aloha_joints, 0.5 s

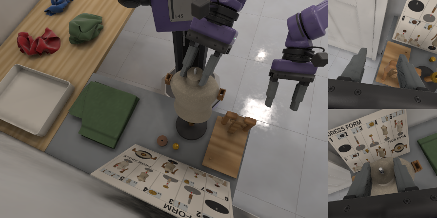R joints 150 2 63 88 72 107 67, 514 -17 1176, 62 -39 -68, -54 -84 0, 42. L joints 134 74 58 131 48 66 36, 534 238 1039, 75 -14 -64, -19 -98 0, 57. Torso joints 685. Base. Camera 757 -38 1559, -38 -12 -92, -3 99 -12
[2.341, 1.298, 1.004, 2.285, 0.845, 1.152, 0.633, 0.61, 2.624, 0.036, 1.095, 1.529, 1.255, 1.864, 1.173, 0.44, 0.685, 0.000, 0.000, 0.000]

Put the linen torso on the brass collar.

[2.342, 1.300, 1.004, 2.287, 0.845, 1.152, 0.633, 0.61, 2.604, 0.040, 1.095, 1.566, 1.242, 1.846, 1.223, 0.34, 0.686, 0.000, 0.000, 0.000]
